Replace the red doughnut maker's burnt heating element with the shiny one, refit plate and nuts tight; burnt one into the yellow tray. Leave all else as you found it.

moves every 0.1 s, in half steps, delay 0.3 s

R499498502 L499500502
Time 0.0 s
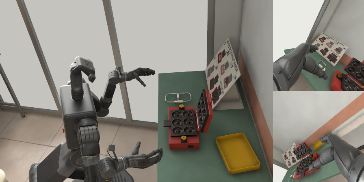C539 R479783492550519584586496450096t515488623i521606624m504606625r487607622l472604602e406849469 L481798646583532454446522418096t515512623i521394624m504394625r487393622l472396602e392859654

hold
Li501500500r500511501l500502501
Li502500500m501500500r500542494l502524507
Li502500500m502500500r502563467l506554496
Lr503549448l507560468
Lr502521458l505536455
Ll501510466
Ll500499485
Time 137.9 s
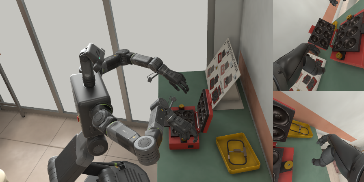C539 R527803520518598489582479446060t515509624i524584625m506584625r490540566l479539559e479753463 L530804619548588496439537570059t515491624i523416625m506416626r490460566l479461559e440784693

L503496514496490498500
hold
hold
hold
hold
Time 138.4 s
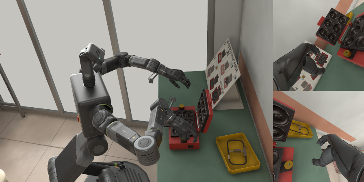C539 R527803520518598489582479446060t515509624i524584625m506584625r490540566l479539559e478753463 L533803625552585500428543555059t515491624i523416625m506416626r490460566l479461559e437789694

hold
hold
hold
hold
hold
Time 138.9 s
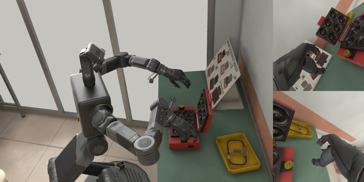C539 R527803520518598489582479446060t515509624i524584625m506584625r490540566l479539559e478753463 L533803625552586500428543555059t515491624i523416625m506416626r490460566l479461559e437789694

hold
hold
hold
hold
hold
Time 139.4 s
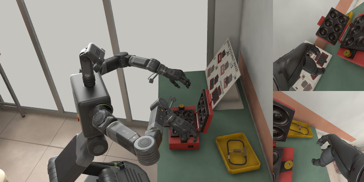C539 R527803520518598489582479446060t515509624i524584625m506584625r490540566l479539559e479753463 L533803625552586500428543555059t515491624i523416625m506416626r490460566l479461559e437789694

done
